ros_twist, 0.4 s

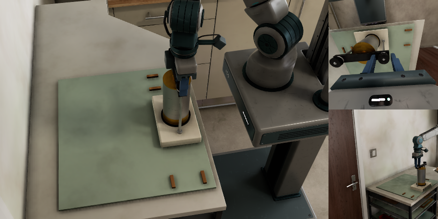R 384 142 247, 1 0 -100, 4 100 0, 41. Base. Camera 580 893 1059, -13 -63 -76, -98 19 0

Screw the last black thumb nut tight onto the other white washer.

twist: {linear: {x: 0.001, y: 0.001, z: 0.000}, angular: {x: 0.00, y: 0.00, z: 0.02}}
gripper: {position: 0.001}
cmd_vel: {linear: {x: 0.000, y: 0.000}, angular: {z: 0.000}}
